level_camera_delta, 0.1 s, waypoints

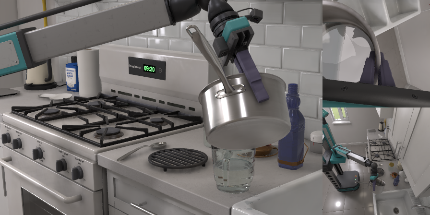R 208 223 1074, 34 80 -50, 9 -56 -82, 8. Camera 497, -1 22 98, 100 2 0

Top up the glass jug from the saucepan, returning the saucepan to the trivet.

R497488513489500500492
